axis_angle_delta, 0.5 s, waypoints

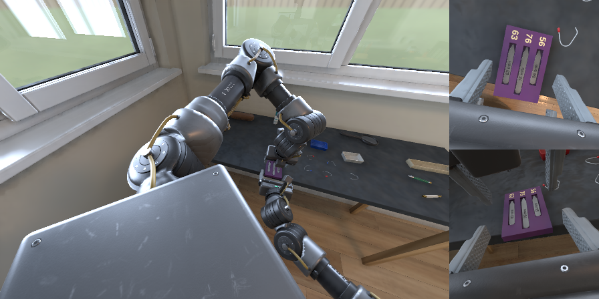R 446 325 795, 64 71 -31, 74 -67 0, 96. L 481 364 820, 27 30 -91, 74 -67 0, 81. Camera 86 74 1328, 31 64 -70, 90 -43 0

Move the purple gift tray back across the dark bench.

right position: -3.9 -6.2 6.0; gripper: 9.9
left position: 0.0 0.0 0.0; rotation: -0.27 0.94 0.23 0.7; gripper: 10.4
